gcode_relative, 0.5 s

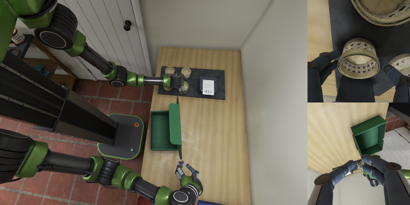R 618 -185 1079, -18 57 -80, -97 3 25, 13, tips 0 -16 145, 12 14 146, -12 15 146. L 588 360 843, 31 4 -95, -13 99 0, 78, tips 0 49 145, 12 -46 146, -12 -47 146. Base. Camera 533 -165 1881, -13 33 -93, 99 15 -9

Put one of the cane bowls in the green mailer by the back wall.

T1 G91 G1 X0.0 Y0.0 Z0.0 A0.0 B0.0 C0.0 S13.5
T2 G91 G1 X0.0 Y0.0 Z0.0 A0.0 B0.0 C0.0 S55.4
T2 M100 (thumb) 0.0 -2.3 0.0
T2 M100 (index) 0.0 2.1 0.6
T2 M100 (middle) 0.0 6.5 0.0
